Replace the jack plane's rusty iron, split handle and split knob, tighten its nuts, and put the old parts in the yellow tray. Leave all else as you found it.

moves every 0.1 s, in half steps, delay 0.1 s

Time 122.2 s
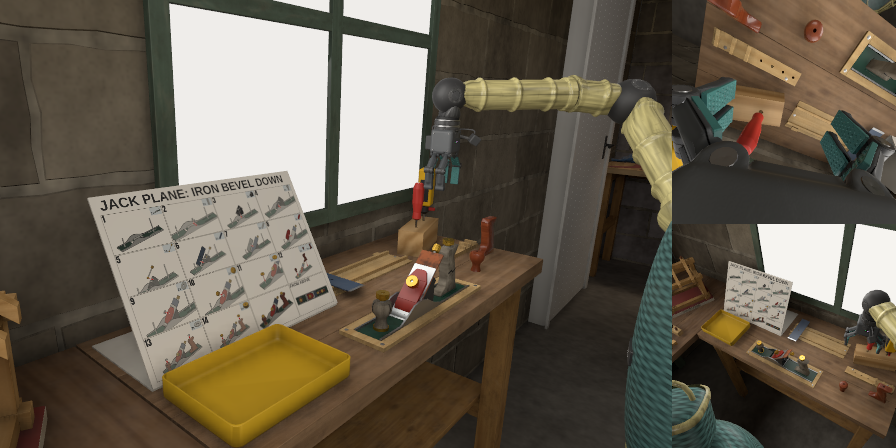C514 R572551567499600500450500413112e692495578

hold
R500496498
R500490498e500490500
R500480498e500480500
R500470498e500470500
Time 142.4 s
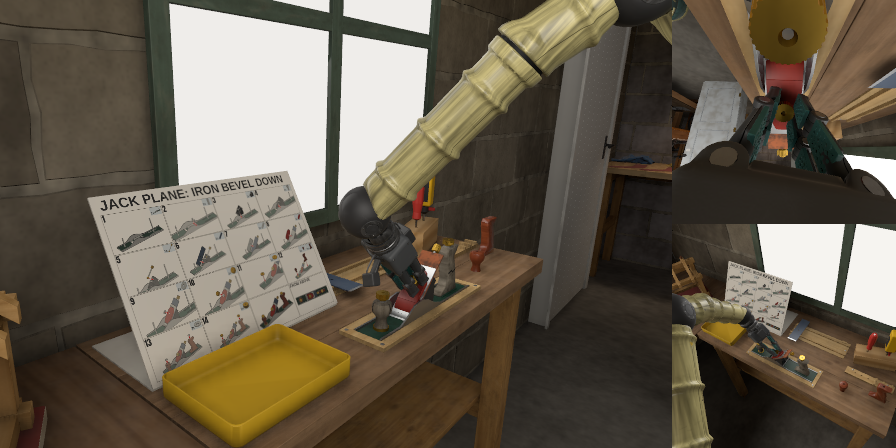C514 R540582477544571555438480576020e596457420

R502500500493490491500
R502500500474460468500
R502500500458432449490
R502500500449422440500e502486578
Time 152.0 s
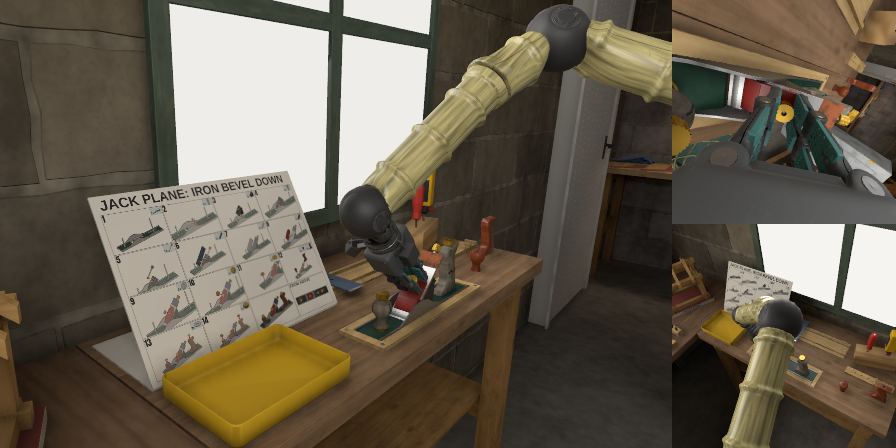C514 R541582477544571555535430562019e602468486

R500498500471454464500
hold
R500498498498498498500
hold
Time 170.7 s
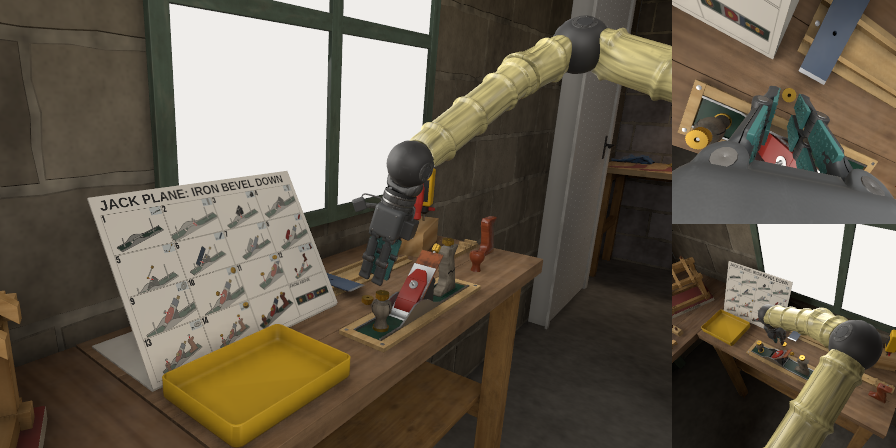C514 R526578482470593520549497587023e632459523

R542464451537488541500e502446468
R535472461536484533500
R526482470534480521500
R520488479533480513500
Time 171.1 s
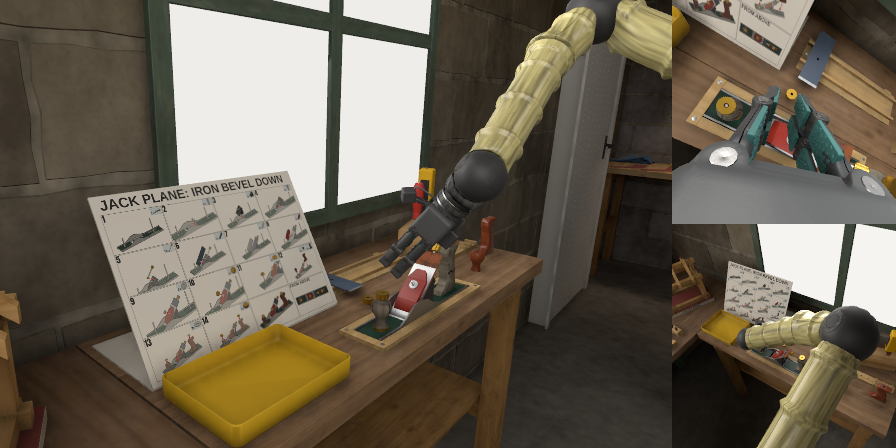C514 R534571473445575536544490589023e632452518

R517494483529482508500e480488470
R520496481536480507500e471488460
R526496480548476508500e460484441
R526500478552476508500e452488426
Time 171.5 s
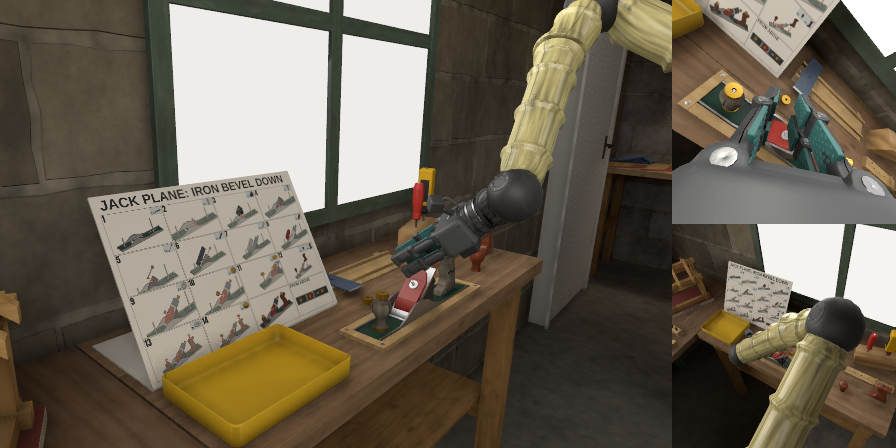C514 R539569469432558544529466590023e626447507

R526504480552480506500e448492424
R521508488544486505500
R517512493531490508500
R514522501527496514500
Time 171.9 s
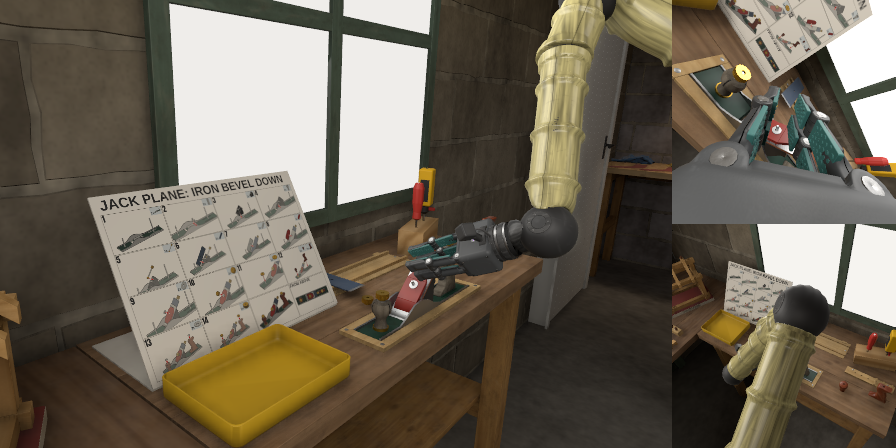C514 R544570465422538550520439577023e616447493

R516534505525498518500
R511536507517500517500
R507528509509500513500e464538467
R506514506506500506500
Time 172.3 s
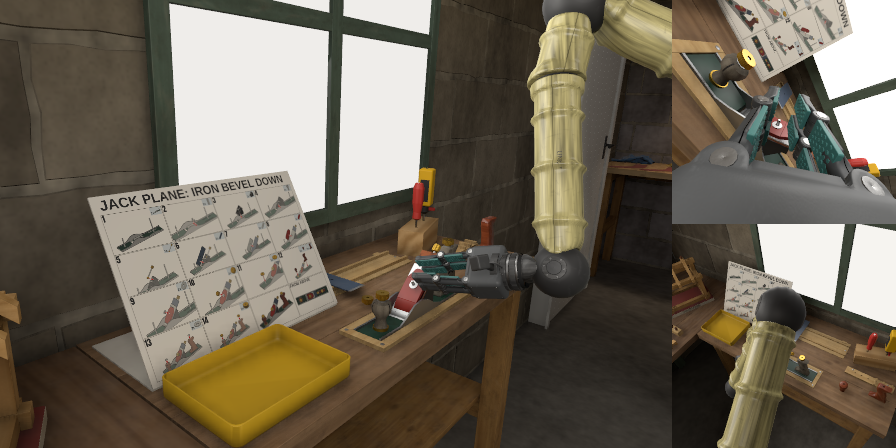C514 R547576466418522553526432568023e608455486

hold
hold
hold
R491504509e496492478
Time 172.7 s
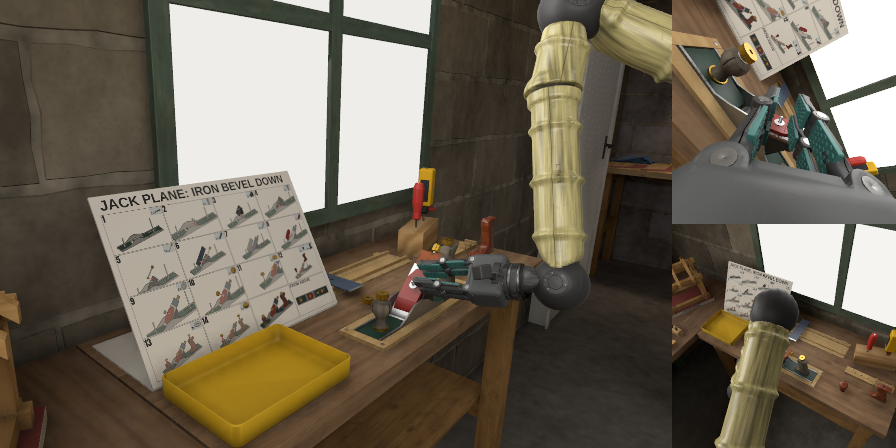C514 R547578467418519553528431567023e605457483

R482508519e491486461
R474510526e494494477
R473512532498500500500
R484512529
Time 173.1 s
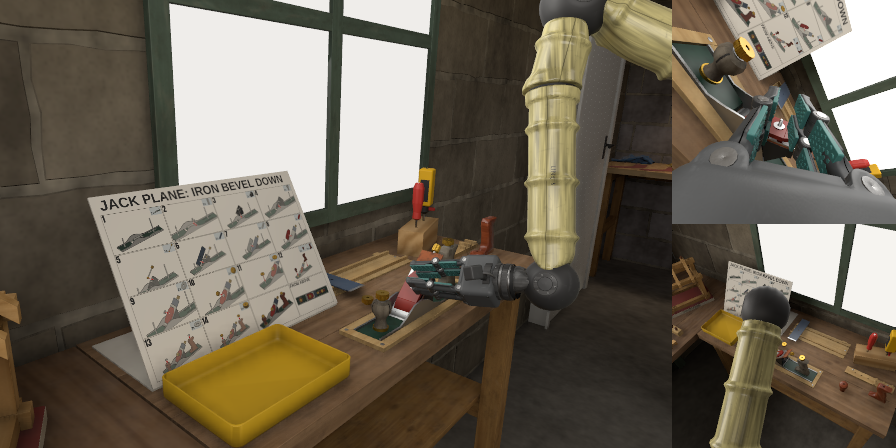C514 R544579471417518553528431566023e604455478

R495510518
R502506506
R504504502
hold
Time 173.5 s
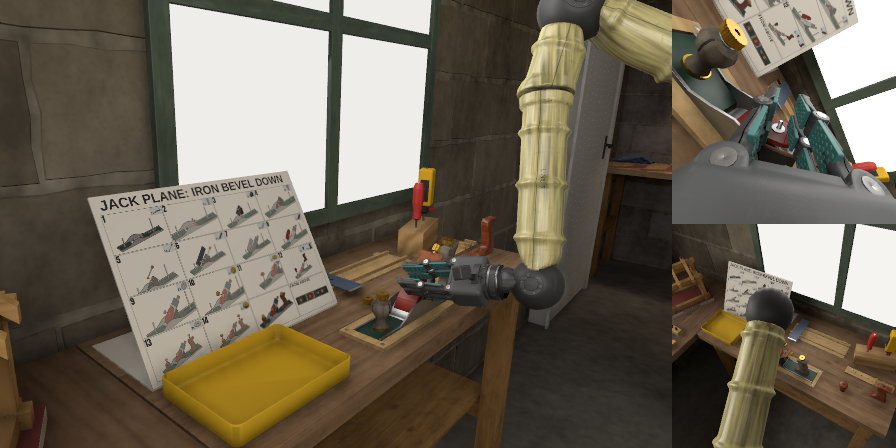C514 R542582475417519553528431567023e604457480

R502502502
R502502502500502500487
hold
hold
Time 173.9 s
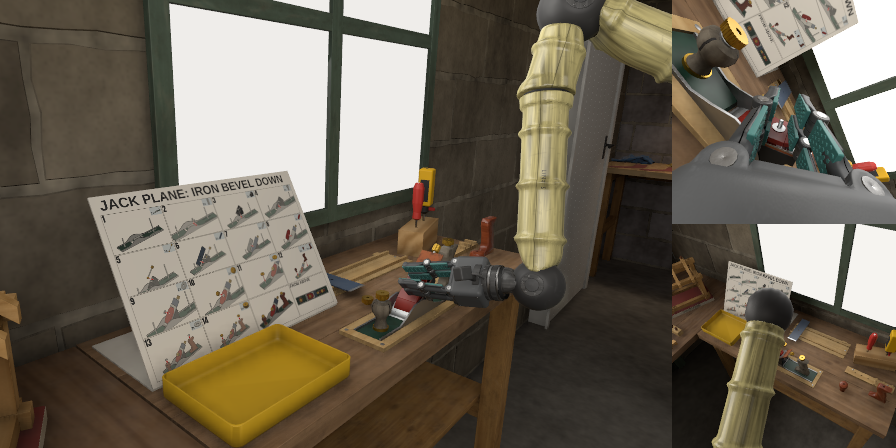C514 R542582475417518553528431567020e604457480

hold
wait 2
R496496496
R491488489
R485478483
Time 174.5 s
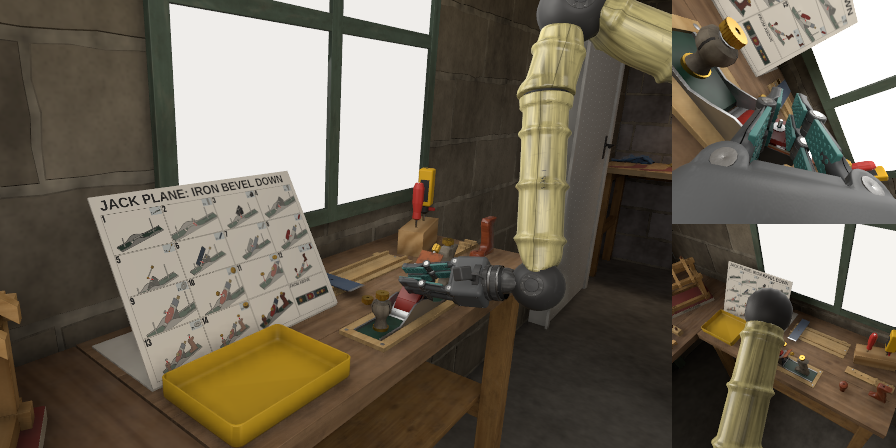C514 R542582475418519554528431567016e604457480

R481472480498500502500e508482497
R473468482489506509500e509490511
R467468485481512517500e509498519
R471474488479514518500e503508516
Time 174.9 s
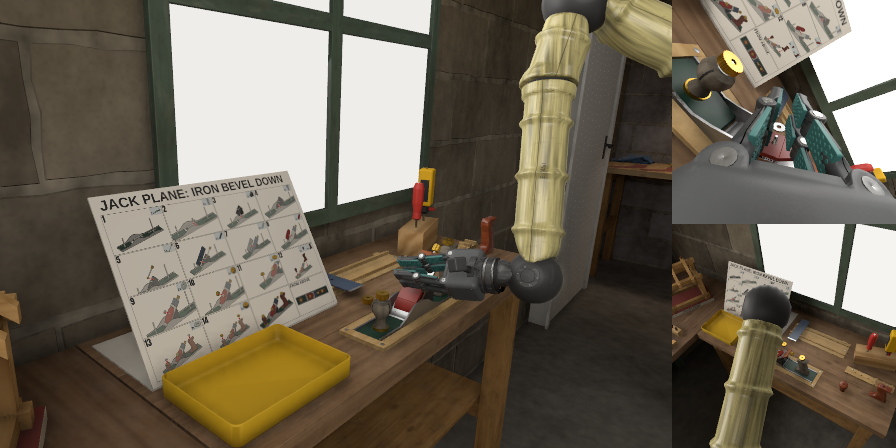C514 R538576471418518555531434569016e605454479

R477480484480514519500e499514512
R480482478478518524500e491526509
R478482472475524532500e481524482
R477484466473526540500e469512435
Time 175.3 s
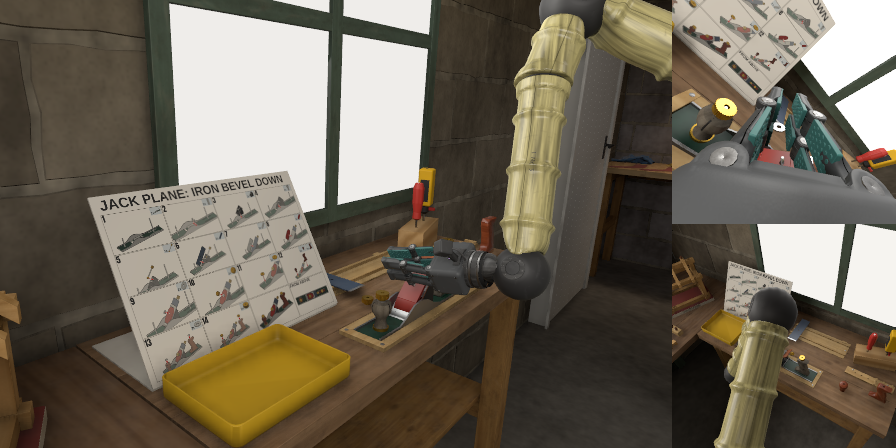C514 R532571468423516562549453573016e605456482

R479486458472526544500e465502403
R485490461477522538500e471502409
R492498471484516529500e478504428
R493506481488512521500e483506440
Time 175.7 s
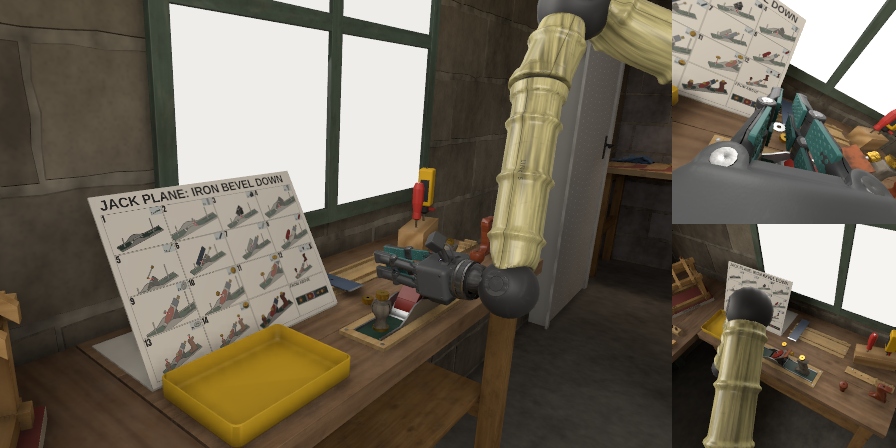C514 R528568460432508572571485569016e599458466

R495510486491508517500e485514463
R497508488495504510500
hold
hold
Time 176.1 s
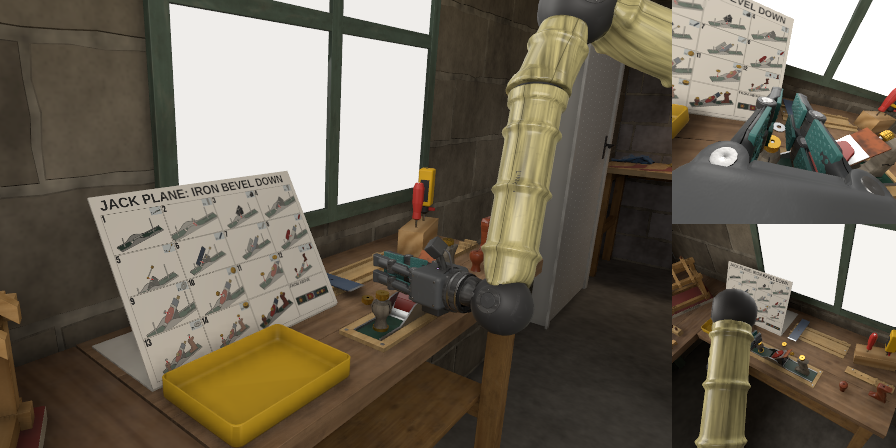C514 R527570456435505576576499565016e596460458

hold
R498510500
R498520500
R500524500
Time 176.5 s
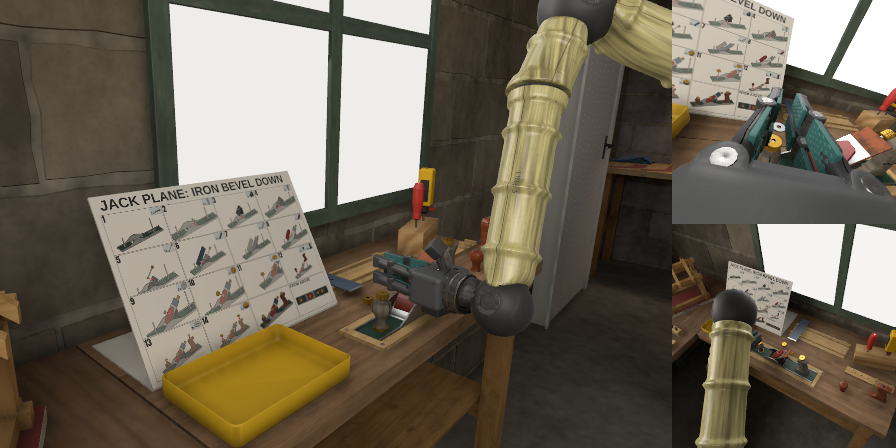C514 R526571457435505576576499565016e595462457

R500522500498500500500
R500516498
R500512498
hold
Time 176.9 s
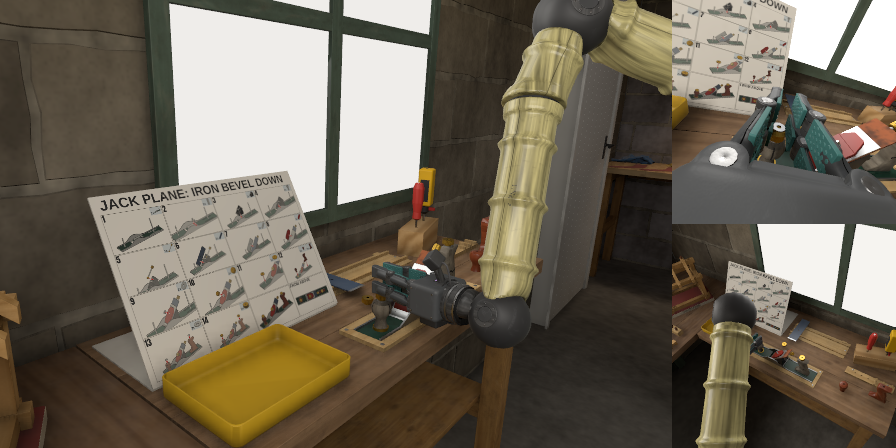C514 R526575457435506576576500565016e594465457

R500504500500500500510
R500504500500500500506
hold
hold
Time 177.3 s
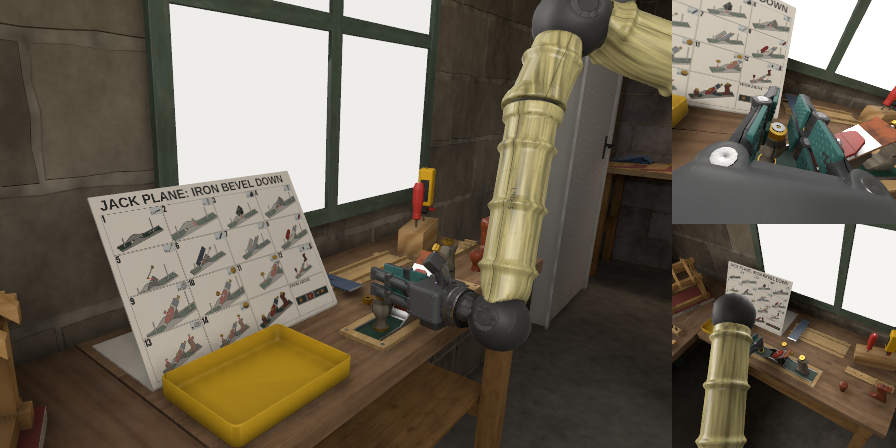C514 R526576457436505576576500565023e594465456

hold
hold
R502492496e505492510
R504482496498500498540
R502478498494502500540
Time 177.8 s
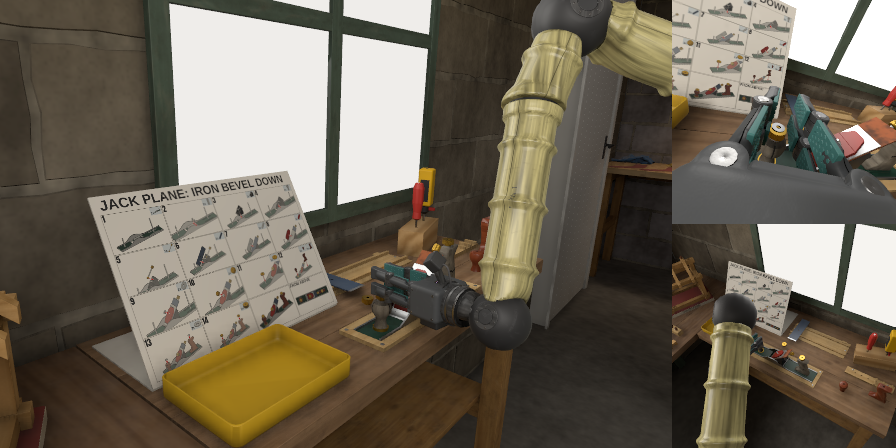C514 R527574456436506576576500565024e595464458

R500478500488506499539
R500484506478510498500
R499488512470514498500e522482558
R501492518460522497500e526488576
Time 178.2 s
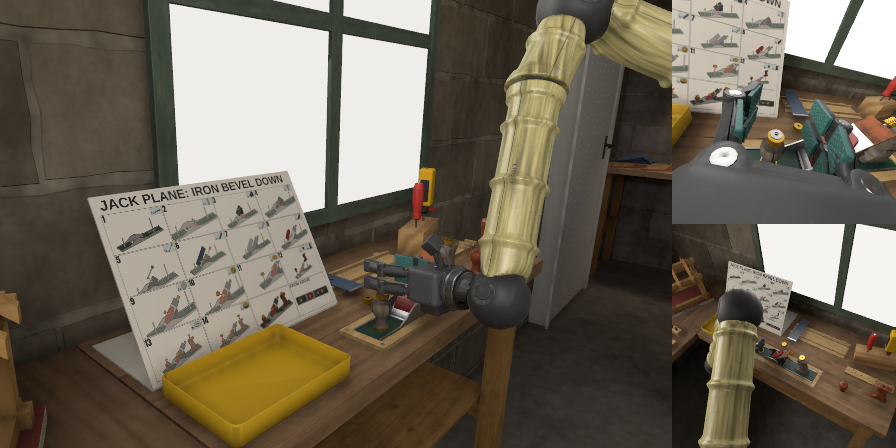C514 R527571457440516578580507560063e597460462

R502494522452530496500e531492587
R504498524450536496500e531502587
R508502525452542496500e528512580
R510504525456548495500e521522570
